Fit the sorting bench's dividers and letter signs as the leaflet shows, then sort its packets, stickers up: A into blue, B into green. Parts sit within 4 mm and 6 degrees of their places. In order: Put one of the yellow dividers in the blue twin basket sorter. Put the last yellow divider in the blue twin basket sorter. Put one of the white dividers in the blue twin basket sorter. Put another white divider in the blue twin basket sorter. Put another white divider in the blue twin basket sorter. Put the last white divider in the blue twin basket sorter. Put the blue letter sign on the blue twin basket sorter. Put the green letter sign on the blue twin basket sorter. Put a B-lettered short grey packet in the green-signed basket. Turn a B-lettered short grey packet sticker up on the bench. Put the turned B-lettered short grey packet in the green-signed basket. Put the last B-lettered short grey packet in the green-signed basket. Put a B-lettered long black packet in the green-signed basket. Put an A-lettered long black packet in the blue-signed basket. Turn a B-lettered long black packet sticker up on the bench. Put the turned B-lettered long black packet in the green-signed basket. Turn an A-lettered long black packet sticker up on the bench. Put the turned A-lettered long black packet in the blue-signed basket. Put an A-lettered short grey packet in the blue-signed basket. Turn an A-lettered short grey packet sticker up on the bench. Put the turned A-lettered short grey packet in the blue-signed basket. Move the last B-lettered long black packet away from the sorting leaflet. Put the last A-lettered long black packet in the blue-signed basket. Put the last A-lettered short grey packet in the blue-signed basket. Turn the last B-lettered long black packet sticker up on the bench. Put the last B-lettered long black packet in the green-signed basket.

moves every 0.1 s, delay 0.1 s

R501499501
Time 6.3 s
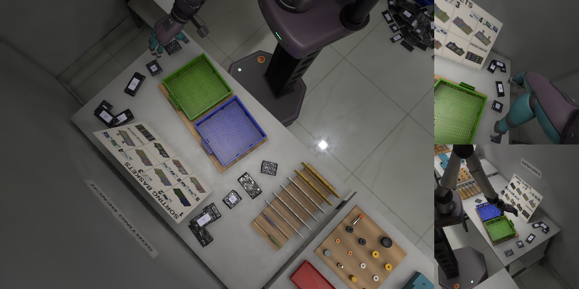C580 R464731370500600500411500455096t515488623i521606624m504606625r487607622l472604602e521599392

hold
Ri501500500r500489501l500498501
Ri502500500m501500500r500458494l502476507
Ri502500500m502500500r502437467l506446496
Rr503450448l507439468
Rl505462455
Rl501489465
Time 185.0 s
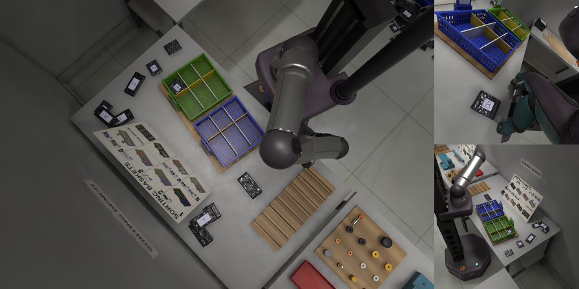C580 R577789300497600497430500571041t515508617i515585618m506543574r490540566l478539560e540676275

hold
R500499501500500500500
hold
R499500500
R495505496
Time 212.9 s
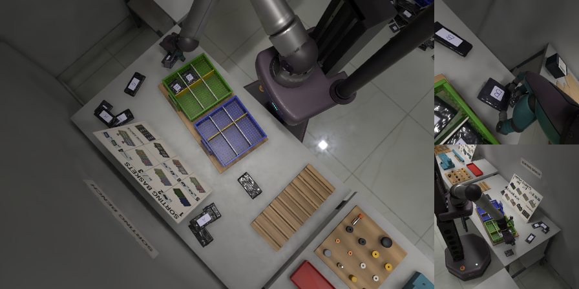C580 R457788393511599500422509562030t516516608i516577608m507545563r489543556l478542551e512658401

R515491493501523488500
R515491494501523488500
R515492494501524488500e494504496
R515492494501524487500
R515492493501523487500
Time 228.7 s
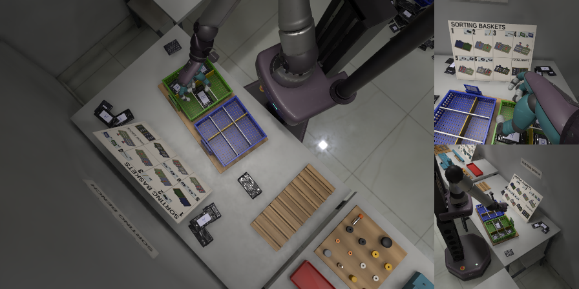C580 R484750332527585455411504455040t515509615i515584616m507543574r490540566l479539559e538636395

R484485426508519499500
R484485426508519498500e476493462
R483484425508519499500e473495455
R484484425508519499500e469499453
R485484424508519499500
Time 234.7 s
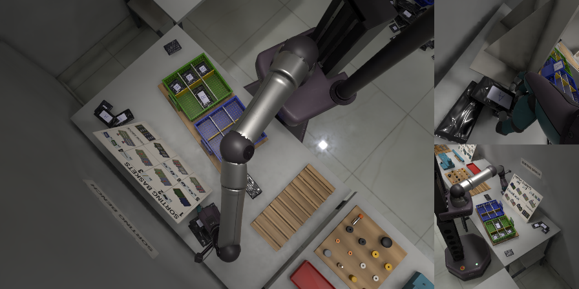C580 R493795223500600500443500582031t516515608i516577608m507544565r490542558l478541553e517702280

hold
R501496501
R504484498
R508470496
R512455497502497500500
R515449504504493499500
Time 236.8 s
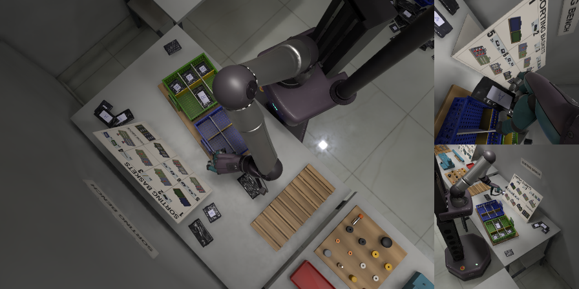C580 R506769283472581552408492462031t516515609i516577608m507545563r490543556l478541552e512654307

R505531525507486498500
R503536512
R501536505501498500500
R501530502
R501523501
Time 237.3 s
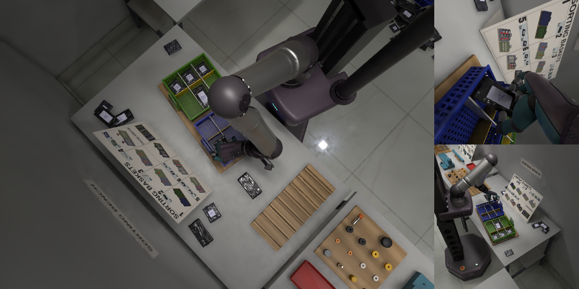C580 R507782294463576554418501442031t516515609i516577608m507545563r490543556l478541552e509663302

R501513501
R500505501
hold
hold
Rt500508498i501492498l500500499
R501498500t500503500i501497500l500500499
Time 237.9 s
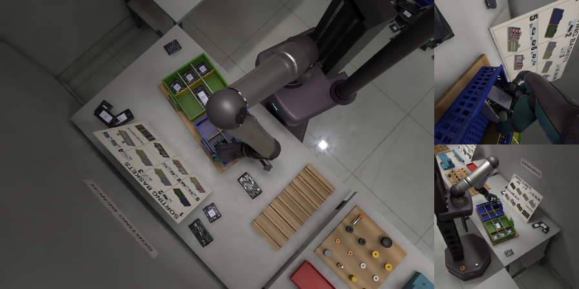C580 R507788294462576554419500442031t516515609i516577608m507545563r490543556l478541552e508669298

R502496499t500499502i500501500l500500501
R503494498l500500501
R502491499t499497504i499503503
R502490500t499496505i499504508m500499504r500498503l501499502
R501492500i499505508m500498507r500497504l501499503
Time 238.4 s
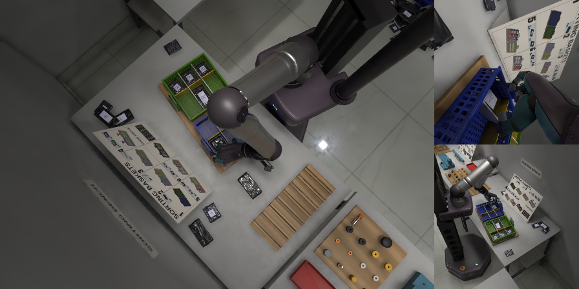C580 R508786293462576553419500442033t516514611i516579608m507545563r490543556l477541552e509668299

Rt500498502i500504505m500498507r500498506l501497504
Rt500498501m500500506l501498503
Rl501499503
Rm499501503r500500502
R500498502r500500502l500500502
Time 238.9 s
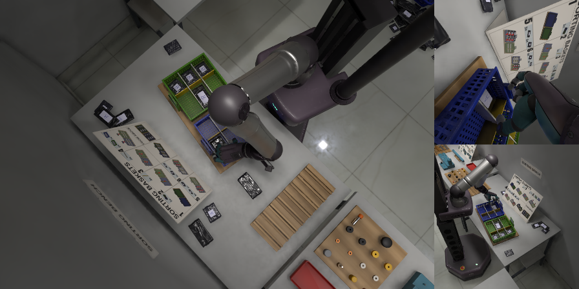C580 R508784293462576553419500442040t515509615i515585617m507543573r490540563l479538557e510666299

R500490502m500500501r500500502
R501480500499499500500r500500502l500500501e502481514
R507468492495499497500l500501501e505469524
R514463482490499493500
R523465469484499488500
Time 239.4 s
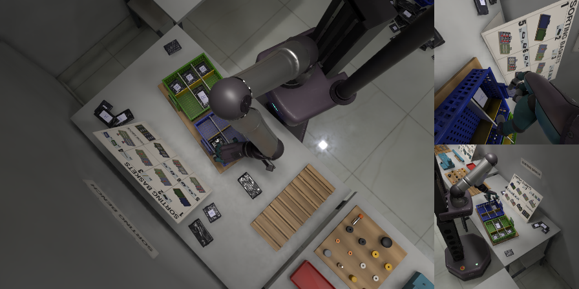C580 R509779292463577552419500441040t515509615i515585617m506544574r490540566l479539559e510660304

R530473459479498484500
R534486453476498482500
R535500451475498481500t500499501i500501501
R534515452475498481500e482520497
R532526456477498483500t500500501i500500501e476534487
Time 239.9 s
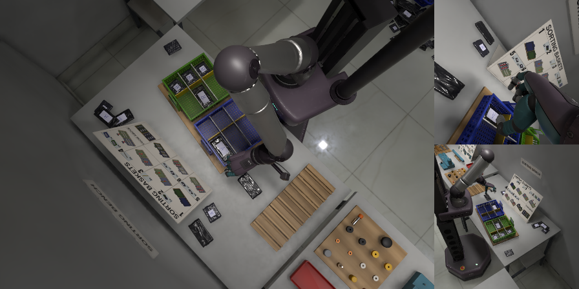C580 R522770273482595525421500439041t515509616i515585617m506544574r490540566l478539559e513649315

R524536468482499487500e475544480
R516540480488500491500e480546477
R508537492e486540479
R504529498
R501517501
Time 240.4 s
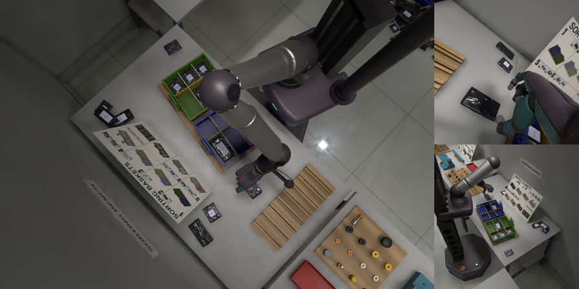C580 R532784258500600501422500438041t515509617i515585618m506544574r490540566l478539559e504665307

hold
hold
hold
R505505496
R510511491
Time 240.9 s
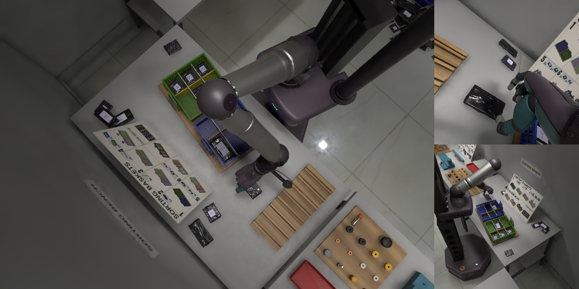C580 R533789258500600500421500438041t515509617i515585618m506544574r490540566l478539559e503670305

R515518485
R517522484
R514525487
R510525492
R505521497e499523490
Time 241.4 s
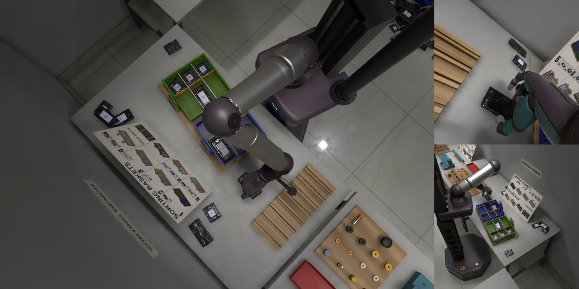C580 R539798252500600501421500438041t515509617i515585618m506544574r490540566l478539559e506678296

R502516500e500518493
R500512501e499513496
R500509501t500503497i500495493
R501509501500499500500t501505492i500495492
R499510501t501505493i500495493
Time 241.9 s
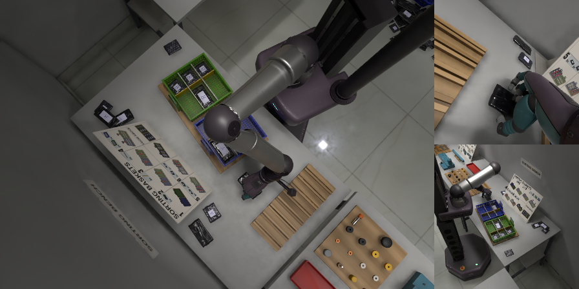C580 R540803252501600501422501438038t514510614i515582614m506544574r490540566l478539559e506685292

R498508500t502505494i501496496
R499505501t500501501i500499500
Rt500505502i500495501m500500498r500500498l500500499
Rt500508502i501491500m500500497r500500497l501500497
Rt500510501i501490499m500500497
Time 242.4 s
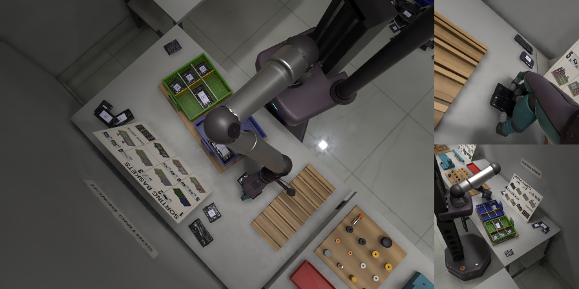C580 R539805251500600500422500437032t515514608i516579609m506544573r490540565l478539559e506687292

Rt501511499i502490497m500500497r500500497l501501497
R500504502m500500497r500500497
R500503502m500500497l500500498
R500502502m500500497r500500497l500500498
R500501502
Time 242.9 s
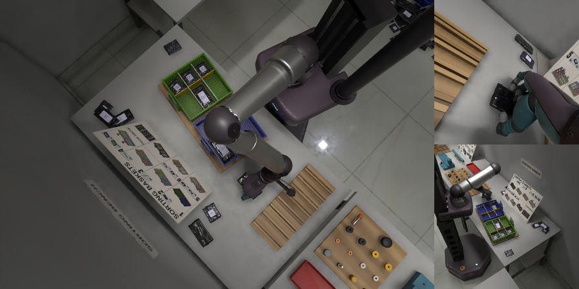C580 R540805251500600500422500437032t515514608i516577608m506544568r490540560l479540554e506687292

Rm500500497r500501497l500501498
hold
R500499502m500500497l500501498
R500498502m500501498r500501499
R500494502
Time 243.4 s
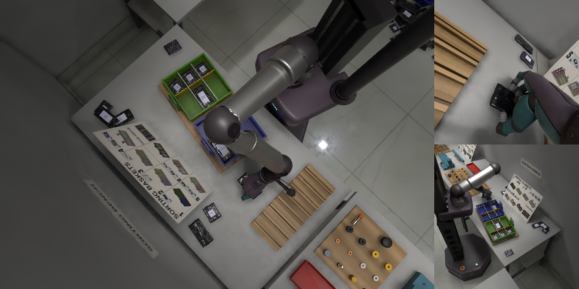C580 R540805251500600501422500437031t515514609i516577609m506544564r490541557l478541552e506686292

R500491502
R500486501t501511498m500500499r499501499
R500485501
R501488501t502512496i501491497r499501499
hold
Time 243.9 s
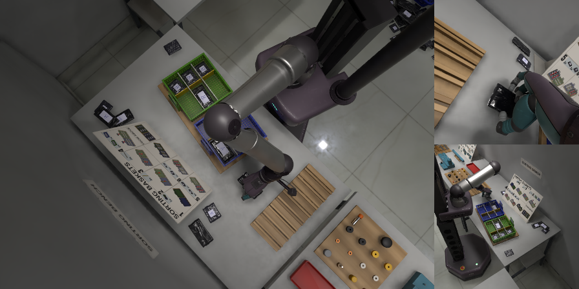C580 R539800251500600500422500437030t515515609i517576608m506545562r490542556l478541551e506683293

Rt501512496
hold
hold
R500485501500499499500
R500473501500497498500e496476516
R500471502499489495500e489471528
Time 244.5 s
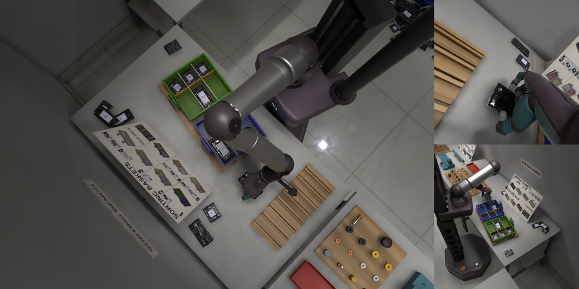C580 R540799251500600500422500437030t516515609i516577608m506545562r489543556l478541551e506680294

R501480504499480491500e482476537
R500489505499474488500
R500493505499471486500
R501496505499471486500
R501496505499471486500
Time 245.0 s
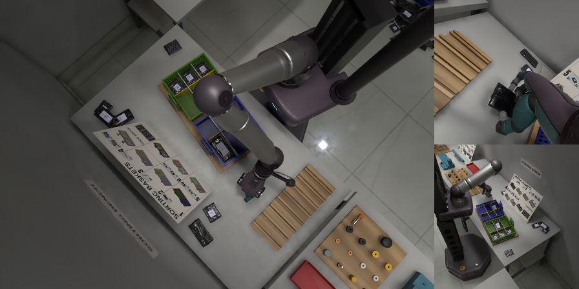C580 R540790252513599502444509418030t516515609i516577608m506545562r489543556l478541551e500670309

R501497505499471486500
R501497505498471486500
R501497504498471486500
R501497504499471486500
R501496504499471486500
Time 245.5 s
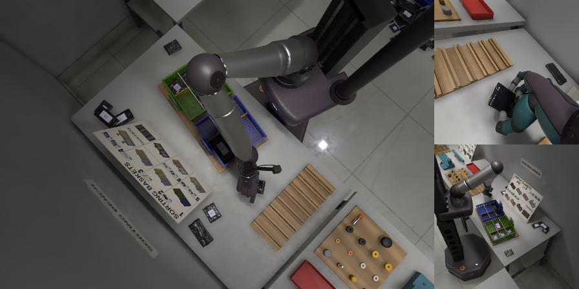C580 R541789254531594510487515402030t516515609i516577608m506545562r489543556l478541551e496666319

R501496504499472486500t501507498i501494499
R501497504499472486500i500495499
R501497504499472487500t500497501i500498502m500499512r501498510l501498508
R502497504500471487500t500499502i500498503e501517480
R503497504500471488500t500501501i500498502e502519478
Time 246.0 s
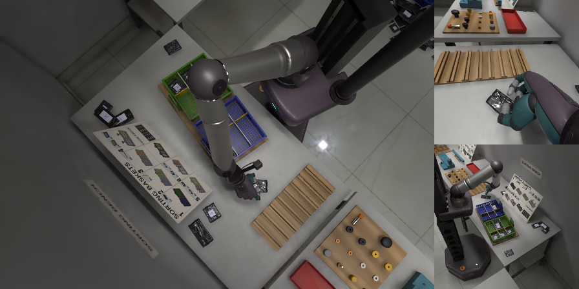C580 R542787256542587526533511406010t517529605i518564605m507544565r490542558l479541553e497667315

R503497504501471488500t500504500i500496501
R503497504501470489500t500505500i500495500l500500501
R504497504502470490500t500504500i500495500
R504497504503470492500i500495500
R505496504503470493500t500502500i500495500
